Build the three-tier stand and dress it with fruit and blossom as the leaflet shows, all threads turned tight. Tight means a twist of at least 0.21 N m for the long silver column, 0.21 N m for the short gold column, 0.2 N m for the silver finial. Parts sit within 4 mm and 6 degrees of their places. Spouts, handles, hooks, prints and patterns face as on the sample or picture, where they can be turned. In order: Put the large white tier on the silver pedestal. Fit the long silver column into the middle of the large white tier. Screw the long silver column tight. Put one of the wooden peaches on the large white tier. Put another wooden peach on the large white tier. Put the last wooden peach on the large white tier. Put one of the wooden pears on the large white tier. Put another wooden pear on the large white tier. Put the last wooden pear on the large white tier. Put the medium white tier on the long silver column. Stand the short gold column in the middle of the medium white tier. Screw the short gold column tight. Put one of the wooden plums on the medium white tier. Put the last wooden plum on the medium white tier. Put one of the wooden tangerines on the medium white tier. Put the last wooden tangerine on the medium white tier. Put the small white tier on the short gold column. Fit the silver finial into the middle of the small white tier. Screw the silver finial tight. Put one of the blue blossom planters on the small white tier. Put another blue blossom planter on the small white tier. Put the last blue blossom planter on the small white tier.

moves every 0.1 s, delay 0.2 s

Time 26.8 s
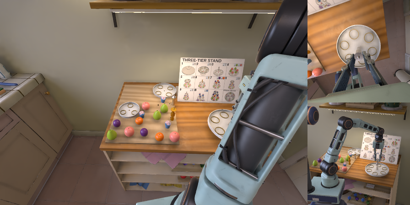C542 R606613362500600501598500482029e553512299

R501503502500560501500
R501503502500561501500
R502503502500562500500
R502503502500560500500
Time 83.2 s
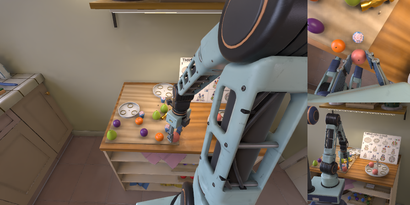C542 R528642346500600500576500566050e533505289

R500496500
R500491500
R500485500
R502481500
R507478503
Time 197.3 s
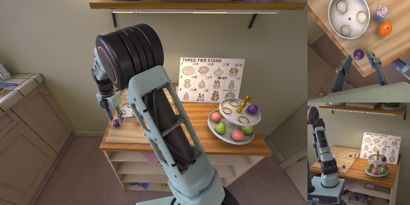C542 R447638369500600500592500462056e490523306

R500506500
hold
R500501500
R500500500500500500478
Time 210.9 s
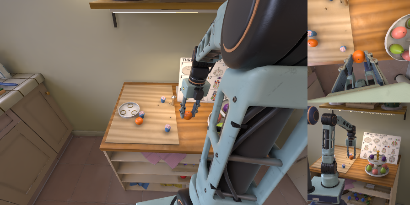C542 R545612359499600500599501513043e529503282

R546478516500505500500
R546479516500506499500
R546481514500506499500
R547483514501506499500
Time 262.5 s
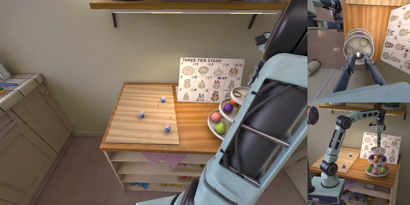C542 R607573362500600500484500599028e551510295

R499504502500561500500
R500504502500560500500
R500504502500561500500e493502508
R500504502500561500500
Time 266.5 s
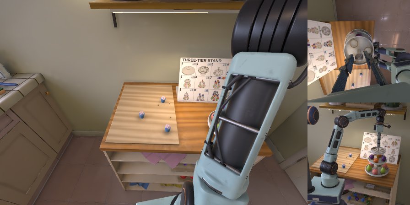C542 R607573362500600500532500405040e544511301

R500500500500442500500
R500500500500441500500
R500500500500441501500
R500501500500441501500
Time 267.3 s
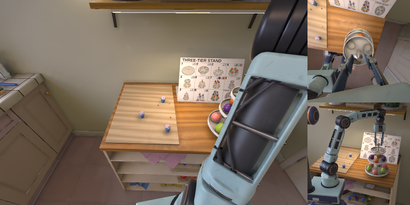C542 R606573362500600500587500550040e549510297

R500500500500441500500
R500500500500441500500
R500500500500441501500
R500500500500443501500
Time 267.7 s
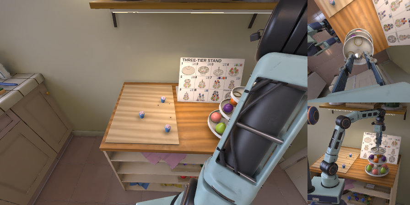C542 R606573362500600500528500596040e550510296

R501500500500456500500
R500500500501472500460
R500500500501487500500
R500500500500496500500
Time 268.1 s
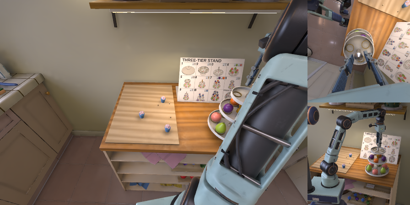C542 R607573362500600500442500582040e552510294

hold
hold
hold
hold
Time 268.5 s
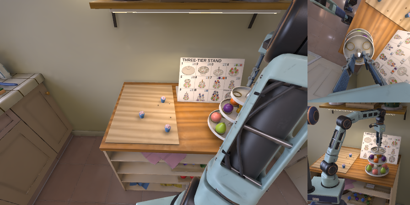C542 R607573362500600500433500574028e552510294

hold
R500501500500525500500
R500503500500550500500
R499503500500559500500
R499503501500560500500
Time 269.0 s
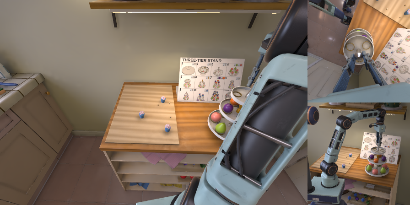C542 R607573362500600500437500577028e552510294

R499503501500561500500
R499503501500560500500
R499503502500560500500
R499503502500559500500
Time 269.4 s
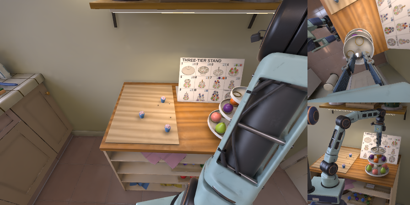C542 R607573362500600500530500595028e550510296

R500503502500560500500
R500503503500560500500
R500503503500561500500
R500503503500561500500
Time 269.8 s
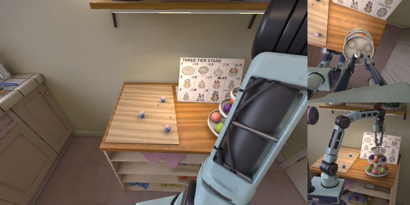C542 R607573362500600500593500537028e548510297

R501503502500561500500
R501503502500560500500e493503509
R501503502500560500500
R502503502500561500500
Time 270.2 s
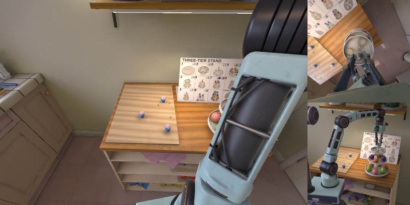C542 R606573362500600500587500450028e546510299

R502503502500561500500
R502503502500560500500
R502503501500560500500
R502503501500561500500
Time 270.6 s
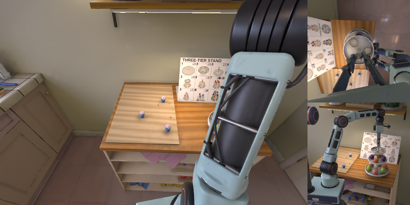C542 R606573362500600500515500401028e543511302

R503503501499561500500
R502503500499560500500
R502503500499560500500
R502503500499561500500
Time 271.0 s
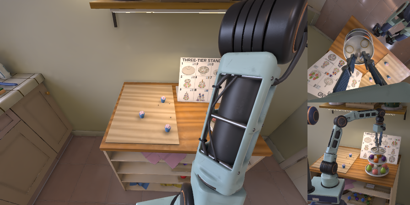C542 R606574363499600501432500427028e541512305

R501503499499560500500
R501503499499556500500e491507514
R501502499499538500500
R500501499499518500512
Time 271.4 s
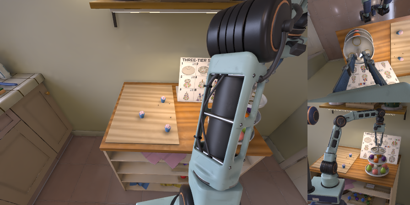C542 R606574363500600501400500507028e538514309

hold
hold
R500500500500500500500
R501500500500496500500
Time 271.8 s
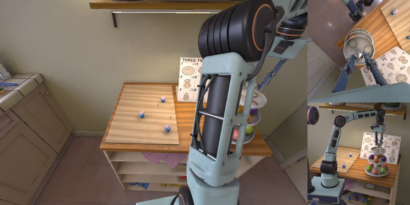C542 R606574362500600500409500542039e536516312

R500499500500477500500
R500499500500457500500
R500499500500447500500
R501499500500445500500
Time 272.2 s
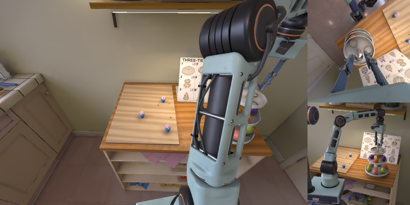C542 R606574362500600500404500529040e536515311

R500500500500445500500
R500500500500445501500
R500500500500444501500
R500500500500444500500
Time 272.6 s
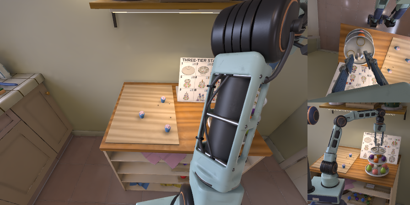C542 R606574362500600500413500451040e539513306

R500500500500445500500
R500500500500445500500
R500500500500445500500
R500500500500444501500
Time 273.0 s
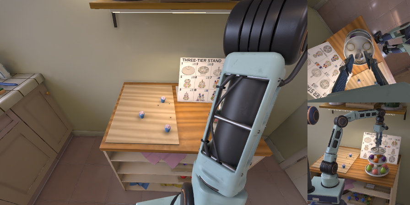C542 R607574362500600500478500402040e542512303

R500500500500445501500
R500501500500444500500
R500500500500445500500
R500500500500448500500
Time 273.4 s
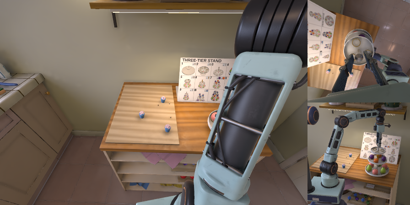C542 R607574362500600500558500418040e545511300

R501500500500459500500
R500500500500474500460
R500500500500487500500
hold
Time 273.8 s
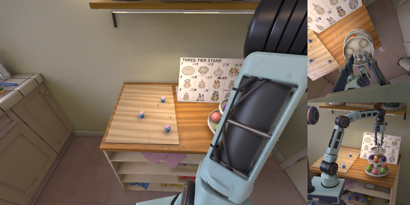C542 R607574362500600500598500478040e547510298

hold
R501500500500500500500
hold
hold
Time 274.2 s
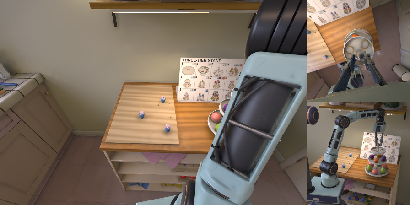C542 R606574362500600500599500490028e547510298

hold
R501501500500511500500
R501504500500530500500
R500507500500543500500
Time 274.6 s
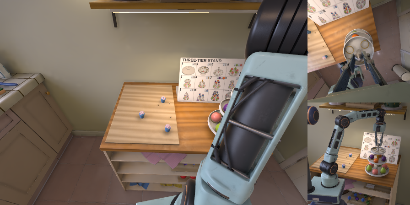C542 R606574362500600500599500488028e547510298

R500508500500548500500
R500508500500549500500
R500508500500548500500
R500507500500546500500
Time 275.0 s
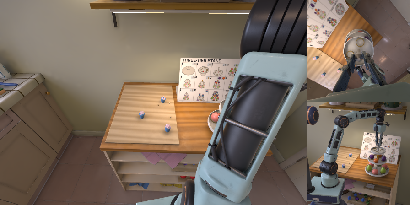C542 R607574363500600501580500440028e546510300

R500507501499533500500
R499507501499518501500
R499507501500508501500
hold
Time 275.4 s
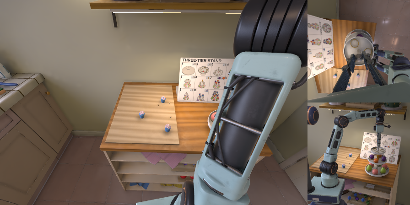C542 R607574362500600501528500404028e544511301

hold
R500500501500500500515
hold
R499500501500501501500
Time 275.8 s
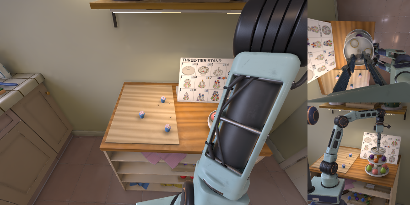C542 R607574362500600500524500403028e544511301

hold
R500500500
hold
hold
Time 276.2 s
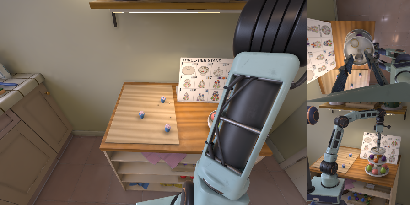C542 R607574362500600500524500403043e544511301

hold
R500496500
R500492500
R500486500
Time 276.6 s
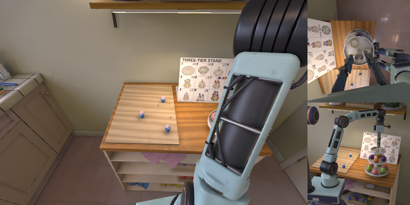C542 R607574362499600500524500403043e544511301

R499481501
R493480503
R486483507
R474491515500499500500
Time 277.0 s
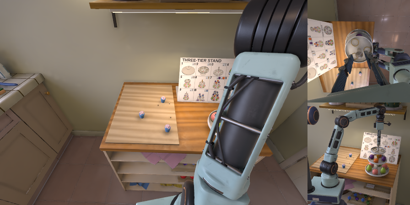C542 R606567362500600500524500403043e545511301

R463499521500498500500
R458510525500496500500
R458519527500493500500
R461525527500491500500
